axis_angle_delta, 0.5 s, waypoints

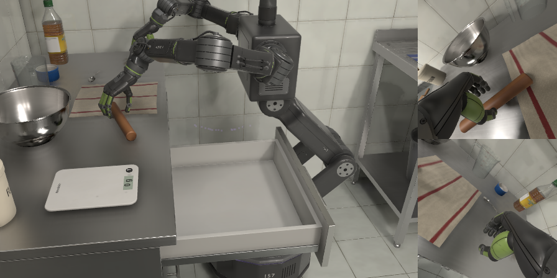R 473 -205 999, 0 0 -100, 100 0 0, 27, tips 15 26 124, 21 68 125, 4 69 126, -12 69 122, -28 71 109. L 549 208 960, 0 1 -100, -97 -26 0, 44, tips 15 -20 124, 21 -78 125, 4 -80 125, -13 -79 122, -28 -80 109. Base. Camera 379 1450 1572, -9 -86 -51, -99 10 -1

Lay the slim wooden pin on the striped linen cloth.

right position: 0.0 0.0 0.0; gripper: 2.8; thumb: 0.0 0.0 0.0; index: 0.0 0.0 0.0; middle: 0.0 0.0 0.0; ring: 0.0 0.0 0.0; little: 0.0 0.0 0.0
left position: 0.0 -0.1 -2.7; rotation: 0.05 -0.21 0.98 0.1; gripper: 4.7; thumb: 0.0 0.4 0.0; index: 0.0 0.0 0.0; middle: 0.0 0.2 0.0; ring: 0.0 0.0 0.0; little: 0.0 0.0 0.0
base: 0.0 0.0 0.0
